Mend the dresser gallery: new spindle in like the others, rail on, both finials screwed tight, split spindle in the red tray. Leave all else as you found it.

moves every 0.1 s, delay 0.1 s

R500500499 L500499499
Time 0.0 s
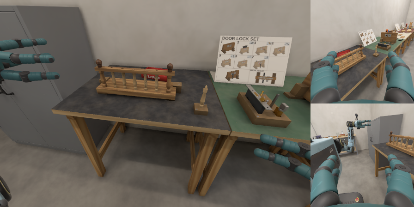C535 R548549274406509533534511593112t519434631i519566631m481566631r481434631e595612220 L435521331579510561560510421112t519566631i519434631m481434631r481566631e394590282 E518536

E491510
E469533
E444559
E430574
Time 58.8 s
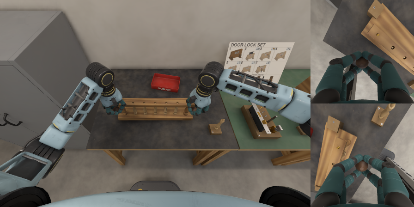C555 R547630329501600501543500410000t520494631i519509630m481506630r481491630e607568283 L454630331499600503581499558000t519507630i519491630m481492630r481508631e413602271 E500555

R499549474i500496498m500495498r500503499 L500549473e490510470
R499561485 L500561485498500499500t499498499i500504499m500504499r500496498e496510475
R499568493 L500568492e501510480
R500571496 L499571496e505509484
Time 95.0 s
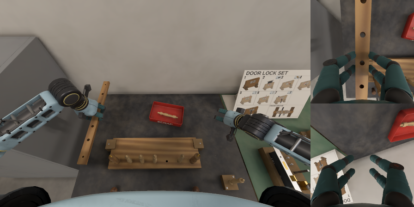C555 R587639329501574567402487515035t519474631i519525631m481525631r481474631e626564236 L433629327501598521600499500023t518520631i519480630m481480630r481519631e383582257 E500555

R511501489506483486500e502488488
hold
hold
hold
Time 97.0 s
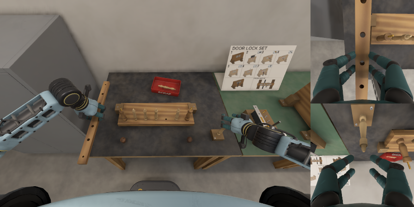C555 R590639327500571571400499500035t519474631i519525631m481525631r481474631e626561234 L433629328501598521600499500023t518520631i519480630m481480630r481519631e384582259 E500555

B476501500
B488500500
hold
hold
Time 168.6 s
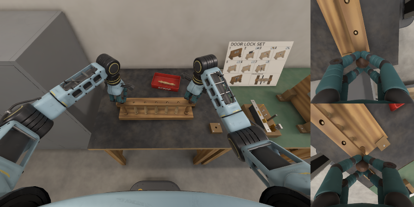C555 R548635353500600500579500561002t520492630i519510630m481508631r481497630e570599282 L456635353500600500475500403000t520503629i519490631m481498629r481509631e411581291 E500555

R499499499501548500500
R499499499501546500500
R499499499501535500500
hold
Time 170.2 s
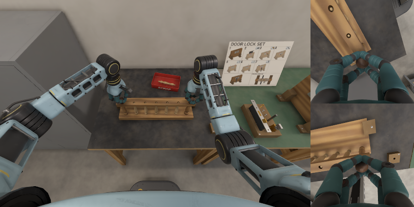C555 R548635353499600500595500470000t519494628i519505628m481509631r481500629e561602280 L456635353500600500438500422000t521500628i519491631m481500628r481509632e410579291 E500555

R500499498500493500500 L500499498500493500500
hold
hold
hold
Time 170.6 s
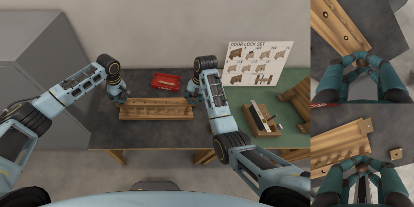C555 R548635353499600499597500475000t520495628i519505628m481508631r481499630e561602281 L456635354500600500442500419000t520501628i519491631m481499628r481509631e411580291 E500555

hold
Rt499511494i500481489m500472483r500523484 Lt499490494i500526484m500519487r500472482
Rt499496500i500499498m500491494r500503495 Lt499506500i500508494m500501497r500491493
R500499499t499476503i500522503m500518500r500476501 Lt499527504i500482501m500475503r500518500
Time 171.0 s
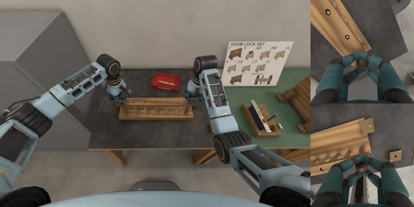C555 R549635353499600499597500476000t520493628i519506628m481508631r481497629e561602281 L456635354500600500443500418000t520503628i519491630m481497628r481509631e411580291 E500555

Rt499470503i500532503m500530500r500464501 Lt499532504i500471501m500464503r500529500
Rt499467502i500536502r500460501 Lt499535503i500470501m500466503r500532500
Rt499483500i500521500r500471499 Li500481500r500521499
Rt499495500i500508500r500490500 Lt499508499m500491499r500508499
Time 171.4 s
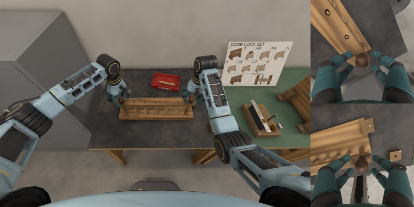C555 R549635354500600499597500476061t519461631i519538631m481535631r481462631e561602281 L456635354500600500443500418057t519537631i519464631m481465632r481537631e411580292 E500555

Rr500499500 Lt499501500i500498500r500501500
Rt500502500i500499500r500503501
R501498498i500499500 L500498498t500499500
hold
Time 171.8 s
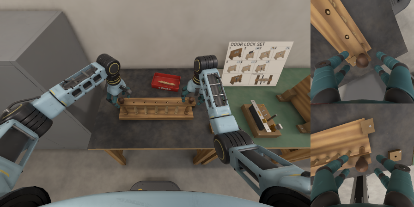C555 R549635354499600500597500476061t518462631i519539631m481538631r481461631e561602281 L456635354500600500443500418060t518538631i519462631m481462631r481538631e411580291 E500555

R500498499r500501500 L500498499
R500497499 L500497499
R500495499 L500495499
R500487499 L500488499
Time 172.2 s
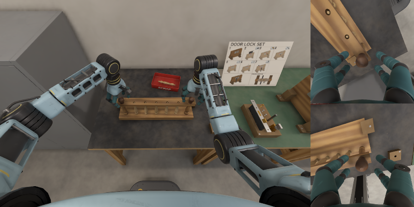C555 R549634354499600500597500476060t518462631i519538631m481538631r481462631e561601281 L456634354500600500443500418060t518538631i519462631m481462631r481538631e411579291 E500555

R501472499501499500500e525488511 L500477499
R502463498503497500500e541483513 L499468498502500500500
R503462496507493500500e543486507 L499464497506500500500
R505467494510489500500 L498465496510500500500
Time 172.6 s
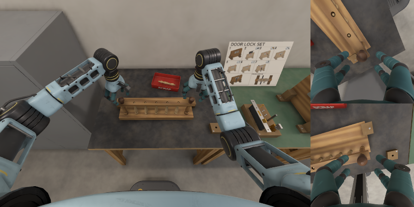C555 R549625354500600503598501478060t518462631i519538631m481538631r481462631e570598284 L455626354500600502443501418060t518538631i519462631m481462631r481538631e409577291 E500555

R505470493513486500500 L496467495513500500500
R504472493514485499500 L495469494514500500500
R504473494514485498500 L494470494515500500500
R504477495512488497500 L495475496513500500500
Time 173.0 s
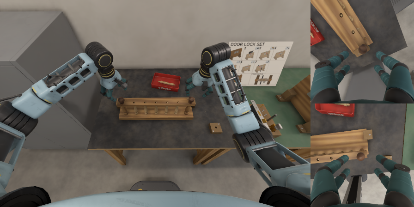C555 R550616353500598518600502494060t518462631i519538631m481538631r481462631e577599281 L454616353500599517443514419060t518538631i519462631m481462631r481538631e402575289 E500555

R503484497508492498500 L497483497
hold
hold
hold
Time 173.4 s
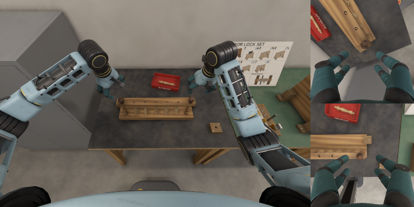C555 R551612352500597524600500500060t518462631i519538631m481538631r481462631e579599280 L453612353500597524443519420060t518538631i519462631m481462631r481538631e400574287 E500555

hold
hold
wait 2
R501500499 L500501499
hold
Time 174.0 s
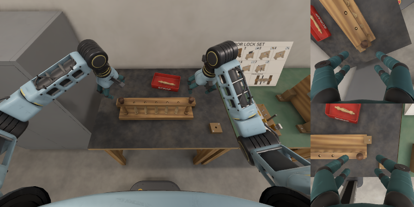C555 R551612352500597524600500501060t518462631i519538631m481538631r481462631e579599280 L453612353500597524443519420060t518538631i519462631m481462631r481538631e400574287 E500555

hold
hold
hold
hold
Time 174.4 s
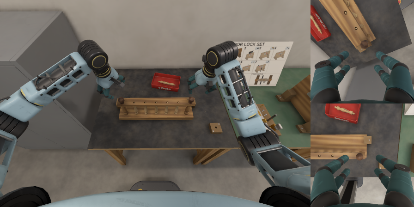C555 R551612352500597524600500501060t518462631i519538631m481538631r481462631e579599280 L453613353500597524443519420060t518538631i519462631m481462631r481538631e400574287 E500555

hold
hold
hold
hold
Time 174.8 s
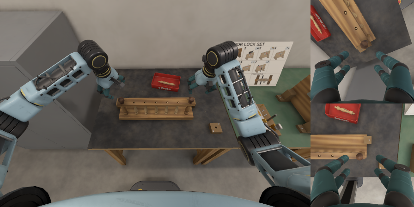C555 R551612352500597524600500501060t518462631i519538631m481538631r481462631e579599280 L453613353500597524443519420060t518538631i519462631m481462631r481538631e400574287 E500555

hold
hold
hold
hold
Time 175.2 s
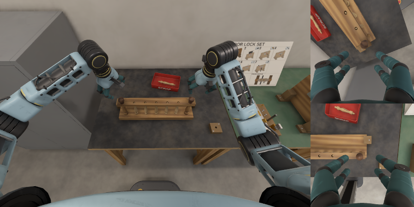C555 R551612352500597524600500501060t518462631i519538631m481538631r481462631e579599280 L453613353500597524443519420060t518538631i519462631m481462631r481538631e400574287 E500555

done
